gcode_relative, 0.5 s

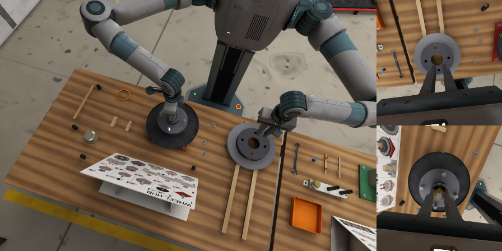R 529 -199 166, 0 0 -100, -99 -11 0, 29. L 505 199 203, 0 0 -100, 0 -100 0, 20. Base. Camera 932 -59 1044, -39 -6 -92, -29 95 6

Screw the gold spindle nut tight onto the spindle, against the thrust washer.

T1 G91 G1 X0.2 Y0.1 Z-0.2 A0.0 B-0.1 C-57.8 S0.0
